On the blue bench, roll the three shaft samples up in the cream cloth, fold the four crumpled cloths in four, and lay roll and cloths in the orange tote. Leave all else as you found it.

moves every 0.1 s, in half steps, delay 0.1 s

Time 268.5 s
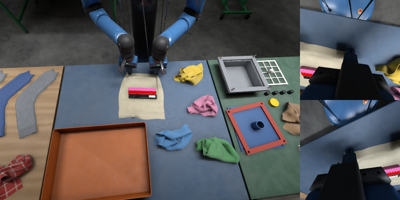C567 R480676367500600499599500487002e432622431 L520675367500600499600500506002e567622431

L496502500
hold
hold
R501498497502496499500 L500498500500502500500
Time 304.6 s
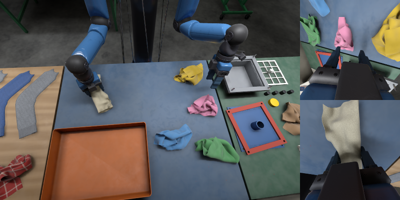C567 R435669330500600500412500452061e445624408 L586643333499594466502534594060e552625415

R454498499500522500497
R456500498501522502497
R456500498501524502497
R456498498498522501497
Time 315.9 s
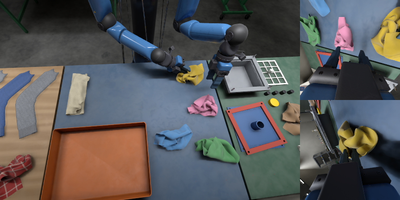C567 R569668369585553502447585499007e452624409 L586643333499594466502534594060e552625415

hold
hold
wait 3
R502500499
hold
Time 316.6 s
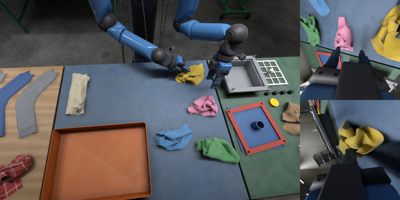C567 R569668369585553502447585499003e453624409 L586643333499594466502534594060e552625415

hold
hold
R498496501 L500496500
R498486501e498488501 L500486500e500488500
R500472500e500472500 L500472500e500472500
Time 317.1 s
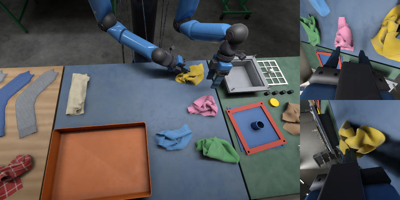C567 R569667369585553502447585499003e453624409 L586642333499594466502534594060e552625415

R500460500e500460500 L500460500e500460500
R500452500e500458500 L500452500e501458497
R500450500e498458501 L498450501e503458497
R500452500e498460501 L498452501e501460497
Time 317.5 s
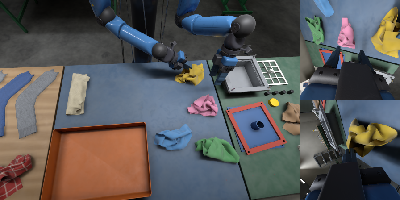C567 R569657368585553502447585499003e453617409 L586633333499594466502534594060e552617415

R501460502e500460500 L500460500e500460500
R501462502e500460500 L500462500e498460501
R500458500e500460500 L501458502e500460500
R500458500e500460500 L500458500e500460500
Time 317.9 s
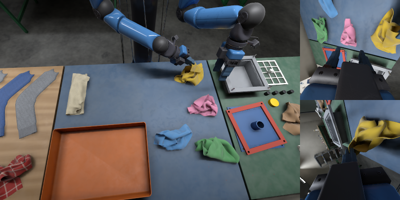C567 R570648369585553502447585499003e453608409 L586624333499594466502534594060e552608414

R500462500e500460500 L500462500e500460500
R500462500e500460500 L500462500e499460503
R500460500e500460500 L500460500e500460500
R500460500e498460501 L500460500e500460500
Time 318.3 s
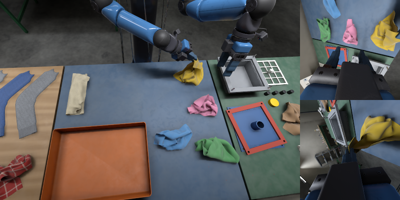C567 R570639368585553502447585499003e453599409 L586615333499594466502534594060e552599414

R500466500e500460500 L500468500e498460505
R500480500e500468500 L500482500e497468508
hold
hold
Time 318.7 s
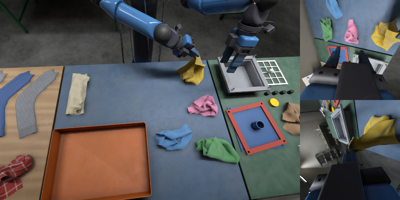C567 R569634369585553502447585499003e453590409 L586609333499594466502534594060e552591415

L500498500
hold
hold
hold
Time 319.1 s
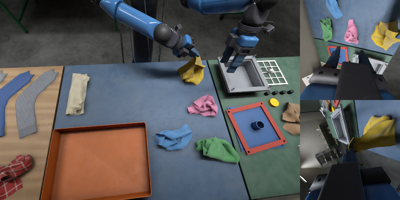C567 R570634368585553502447585499003e453591409 L586609333499594466502534594060e552591415

hold
hold
hold
hold
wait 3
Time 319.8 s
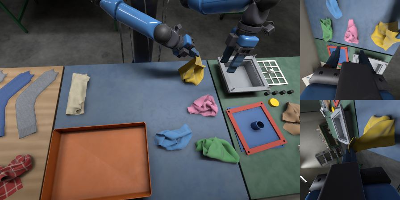C567 R570634368585553502447585499003e453591409 L586609333499594466502534594060e552591415

hold
R495496498496500501500 L500500500
R489494494493500503500 L499502498500500504500
R482490488488498507500 L499504496497500508500
R475486482482496509500 L499504496496500510500
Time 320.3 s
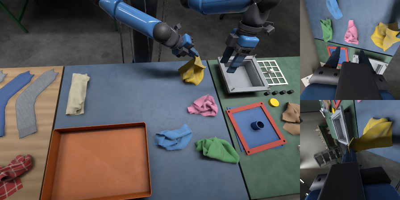C567 R567633367583555499445583494003e451591410 L585610332496593465501535594060e552591415

R467482477475496512500 L500506496495500515500
R461478473472494516500 L499508492494500517500
R458476471470494516500 L499510492492500518500
R460476469468494517500 L499508492492500518500
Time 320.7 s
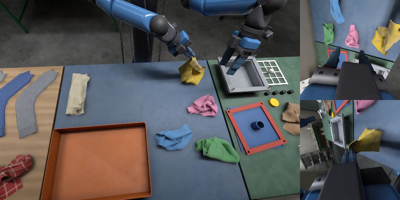C567 R560628362578562492438575478003e449591412 L585611331487591461497539592060e553591414

R460476469468494517500 L499508492492500518500
R460474469467494515500 L499508492492500518500
R458476470467494515500 L497508493494500517500
R458476470470494516500 L497508493494500517500
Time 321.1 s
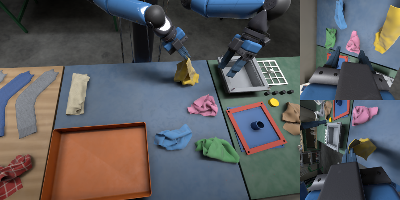C567 R551623355571568480431559458003e446591414 L585613329474586456491543590060e553591413

R460474469470494516500 L495508493494500517500
R460474469468494517500 L493510494495500519500
R460474469468494517500 L489510494495500519500
R460472469467494515500 L486510493497500519500
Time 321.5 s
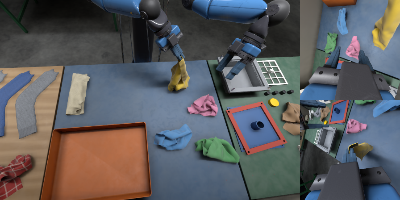C567 R542618348563570467427539443003e443591416 L584615328462580453485545588060e554591412

R460472469469494514500 L483510494499500520500
R458474470470494516500 L476510494501502519500
R457472468471494518500 L470510495503502518500
R455472468471494520500 L464510495505502517497
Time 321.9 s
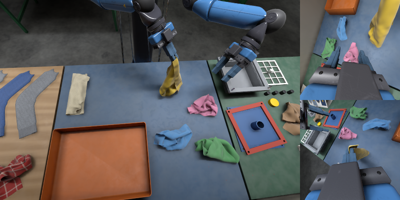C567 R533612342557568454427515433003e440591418 L579618326451573453479543588060e555591411

R453472469475492523500 L460512497506504519500
R449472471481490527500 L457512496507504519500
R448472471487490531500 L457512496507504517500
R448472473489492532500 L458512497507502517500
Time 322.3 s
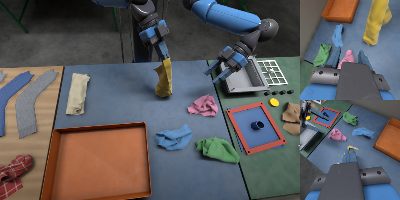C567 R522606335548569446432490427003e439591420 L570621325440568458476535591057e555591411

R450472473492490533500 L455512496507502519500
R450472473492490533500 L457512496507504519500
R449474475492490533500 L458512497507504519497
R449472475492490533500 L458510497507504519500
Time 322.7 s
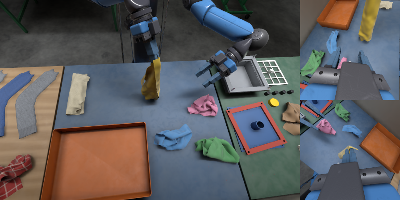C567 R511600329534575444443469424003e443591416 L561624324430561463474526593057e555591411

R448472473493490535500 L458510497507504517500
R448472473492492533500 L457510496507502517500
R448472473492492533500 L457512496507502519496
R448472473492490533500 L458512497507504519500
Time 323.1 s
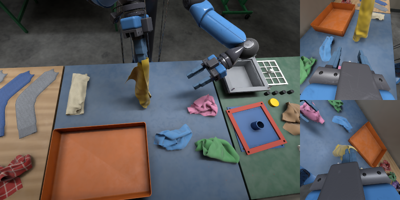C567 R498593323517579441461450422003e448591410 L550626323420552469473516595053e555591410

R448470473492490533500 L458510497507504517500
R448470473492490533500 L458510497509502516500
R447470474492490533500 L459510495509502518500
R448470473492490533500 L460510497507504519497
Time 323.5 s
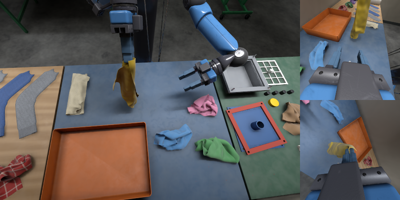C567 R488587318504578438479440423003e450591407 L542629323414544473474508596053e555591409

R457474478492492529500 L466508496506504515500
R465478482494494524500 L473506498504502511500
R476484488496496517500 L480504499503500507500
R484490493497498510500 L487504501502500506500
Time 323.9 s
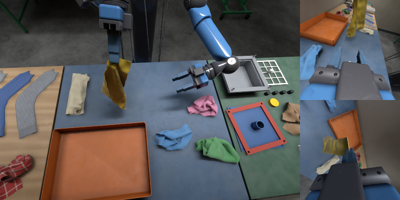C567 R478582313491575434497434425003e452590403 L534631322409536477475501597050e556591407

R492496497498498505500 L494502500
hold
hold
hold
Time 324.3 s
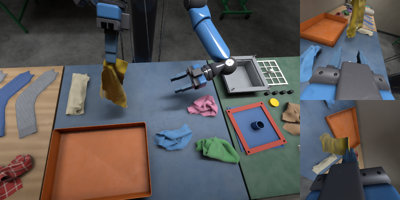C567 R477581312490574433499433426003e452590403 L534631322409534477476500597050e556591406

hold
hold
hold
hold
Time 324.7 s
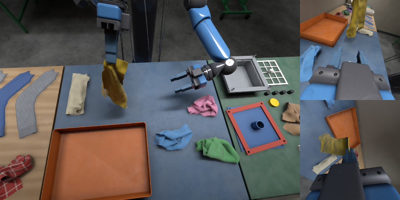C567 R477581312490574433499433426003e452590403 L534631322409535477476500597050e556591406

hold
hold
hold
hold
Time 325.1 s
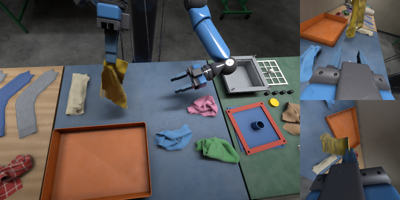C567 R477581312490574433499433426003e452590403 L534631322409535477476500597050e556591406

hold
hold
hold
hold
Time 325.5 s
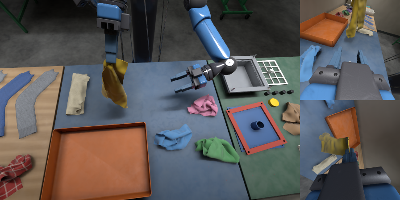C567 R477581312490574433499433426003e452590403 L534631322409535477476500597050e556591406

hold
hold
hold
hold
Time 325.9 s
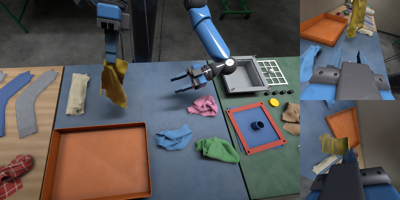C567 R477581312490574433499433426003e452590403 L534631322409535477476500597050e556591406

hold
hold
hold
hold
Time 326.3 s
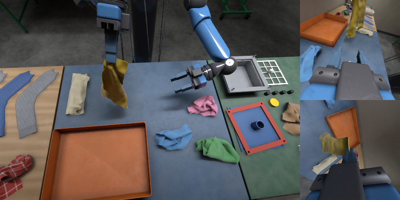C567 R477581312490574433499433426003e452590403 L534631322409535477476500597050e556591406

hold
hold
hold
hold
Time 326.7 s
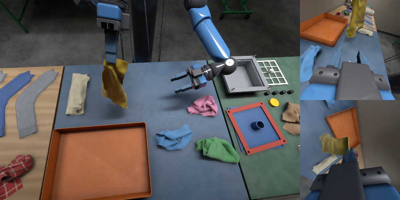C567 R477581312490574433499433426003e452590403 L534631322409535477476500597050e556591406

hold
hold
hold
L494492500497500499500
L487482499494502496500
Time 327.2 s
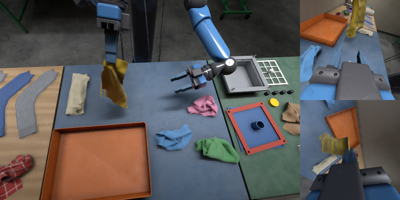C567 R477581312490574433499433426003e452590403 L534631322409535477476500597050e556591406

L477470496493504494500
L469456493492504490497
L460442490488504486500
L452434489483506485500
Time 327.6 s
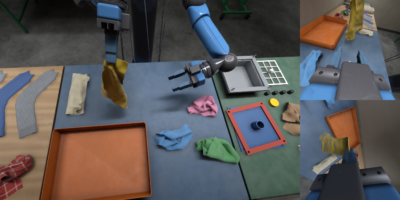C567 R477581312490574433499433426003e452590403 L528623321411539477478507597050e554591410

L449430490483506485500
L449428490483506485500
L448426489483506485500
L448426489483506485496
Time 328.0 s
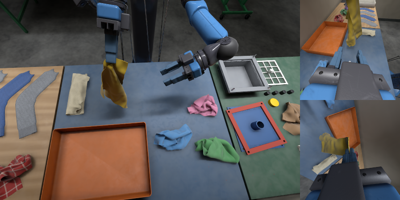C567 R477581312490574433499433426003e452590403 L518609319415546476484520597047e554591411

L448428489483506483500
L450428488483506483500
L450428488483508485500
L450430488483506485500
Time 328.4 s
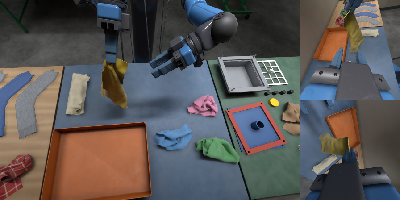C567 R477581312490574433499433426003e452590403 L505591316420554473493536593043e553591404

L457438489486506486500
L465450493489504489497
L476464494491504495497
L484476498494502496497
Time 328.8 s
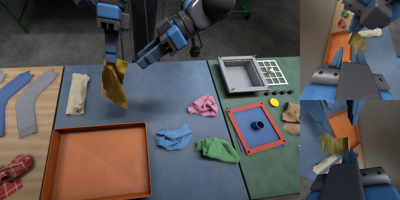C567 R477581312490574433499433426003e452590403 L497580314425559470500545589043e551590397

L493488499497500497497
L498496501500500500497
hold
hold
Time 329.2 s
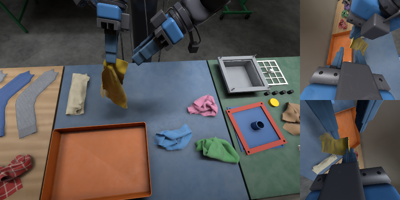C567 R477581312490574433499433426003e452590403 L495577313425559470501547588040e550589395

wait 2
L497502499
L493506499
L486508497
L481510497500500500497
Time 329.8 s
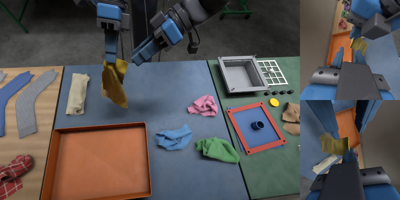C567 R477581312490574433499433426003e452590403 L494578313425559470501547588040e550589395

L474514495
L472516494500500500495
L474514495
L479512496
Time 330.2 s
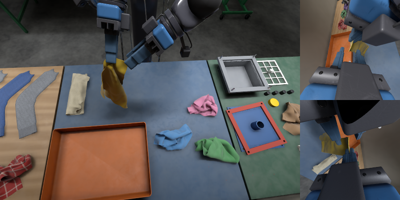C567 R477581312490574433499433426003e452590403 L489581312425559470501547588035e549589395

L486508497
L490504497
L496502500
hold
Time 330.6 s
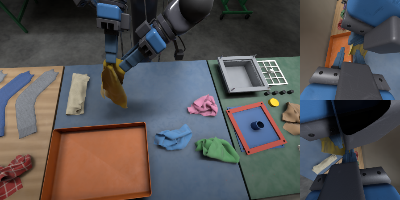C567 R477581312490574433499433426003e452590403 L485583311425559470501547588035e548589395

hold
L500498500500500500486
hold
L500500500
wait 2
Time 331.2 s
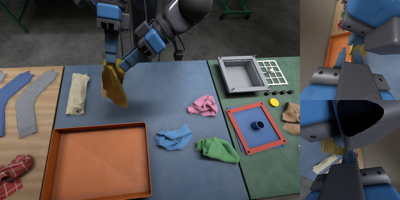C567 R477581312490574433499433426003e452590403 L485583311425559470501547588021e548589395

hold
L500498500500500500480
hold
hold
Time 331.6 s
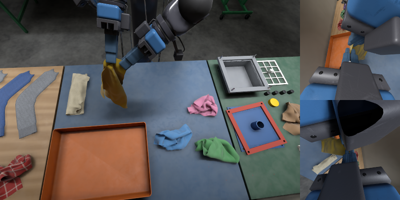C567 R477581312490574433499433426003e452590403 L485583311425559470501547588002e548589395

L500500500
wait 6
R500498500500500500510
R500498500500500500509
hold
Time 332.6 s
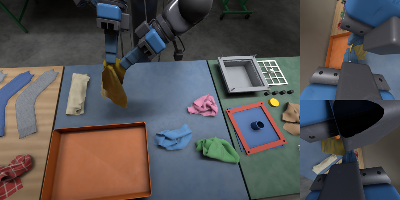C567 R477581312490574433499433426003e452590403 L485583311425559470501547588002e548589395

hold
hold
hold
R501500502500500500518
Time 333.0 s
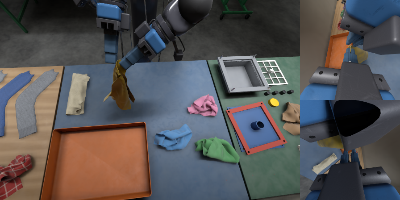C567 R477581312490574433499433426012e452590403 L485583311425559470501547588002e548589395

hold
hold
hold
hold
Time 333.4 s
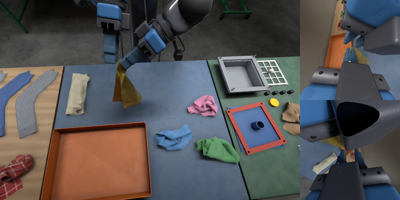C567 R477581312490574433499433426030e452590403 L485583311425559470501547588002e548589395

hold
R494500500 L503498501
R484500502 L508498499
R469500504500500500507 L513498499499500498500
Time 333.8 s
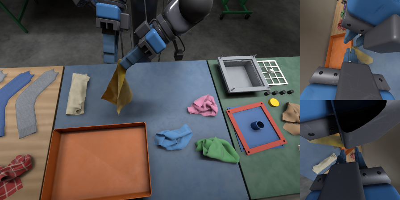C567 R476581312490574433499433426030e452590403 L486583311425559470501547588002e548589395

R455500505500498500500 L520496501499498496500
R443510508501494493510 L522496502498496494500
R437528510507488484500 L520496501496494491500
R442538512510484477500 L515498500495492487500
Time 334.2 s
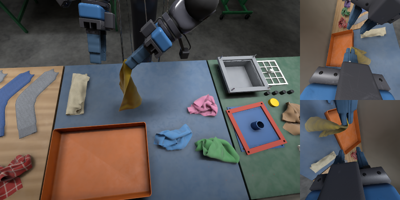C567 R466583314496575434499434425040e448591408 L490582311428561467501548588002e549589395

R455540512510482472500 L513500501495490487500
R465540510510482472500 L513498501495490487500
R468542511511480474500 L513498501496492484500
R468542511510480472500 L513498501496492484500
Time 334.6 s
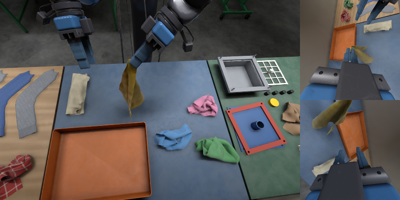C567 R456592316520579442497441419040e445591416 L493582311437567460500551586002e549589397

R468542511512482471500 L513500499495490487500
R468542511512482471500 L513500499495490487500
R470540510512482471500 L511498500495492487500
R477540512512486471500 L511496500495492487500
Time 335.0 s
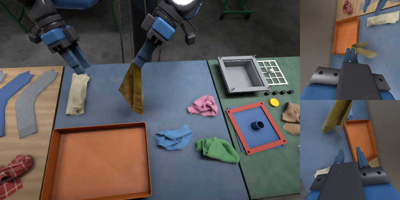C567 R448603319548575455497450413040e445591414 L496582311448572453500555584002e548589397

R485542510514490471500 L512498502495490487500
R496542510516496470503 L512498502495490487500
R505540507516500470500 L512498502495490487500
R509540507518502469505 L512498502494490485500
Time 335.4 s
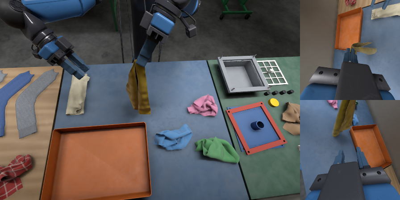C567 R447612321566566465490461408040e444591410 L499581311459574447499558582002e547590398

R511540506518504469500 L512498502494492485500
R513540506518506469507 L511498500495492487500
R511540506518506469500 L511498500495490487500
R511538506518504469500 L512496502495490487500
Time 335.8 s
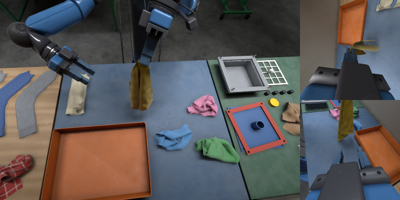C567 R449620322578555470480476405047e443591409 L501581312470576442500561579002e546590399

R511538506519504471500 L512496502495490487500
R510536504517504474503 L512498502495492487500
R508528503514504477500 L509498501496494489500
R506522504510502483500 L507498501497494493500
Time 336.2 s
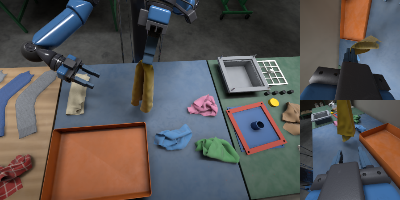C567 R451628323588540474474493404050e441591406 L503580312481576438501564577002e545590399

R505516502506502489500 L504498500498496494500
R503508501504502494500 L503498501
hold
hold
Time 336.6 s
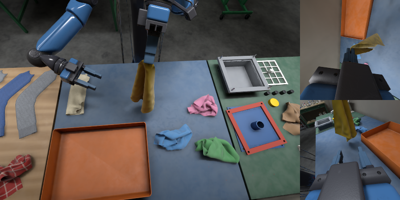C567 R452631323590534474473500404050e439590404 L504580312485576436501565576002e544590399

hold
hold
hold
hold
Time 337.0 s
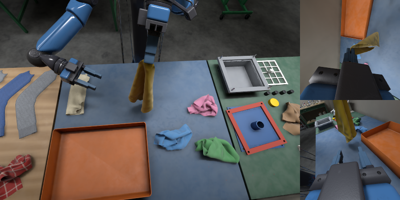C567 R452631323590534474473500404050e439590404 L504580312485576436501564576002e545590399

hold
hold
hold
hold
